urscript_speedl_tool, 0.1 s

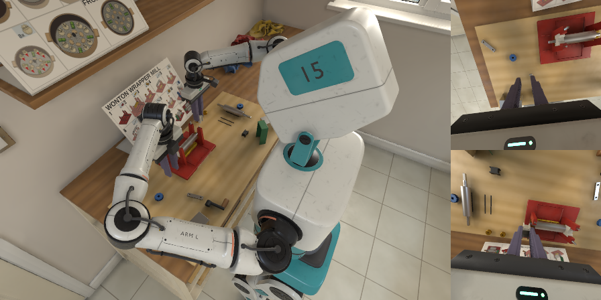R -116 746 815, -1 100 0, -52 0 -86, 18. L -188 724 516, 0 100 0, 52 0 86, 26. Base. Camera 1773, 0 77 64, 100 0 0

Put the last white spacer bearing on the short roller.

speedl(in_tool([-0.007, 0.064, -0.031, 0.00, 0.00, 0.00]), a=5) # right
rq_move(236) # right
speedl(in_tool([0.000, 0.000, 0.000, 0.00, 0.00, 0.00]), a=5) # left
rq_move(202) # left
set_base([0.000, 0.000, 0.00])
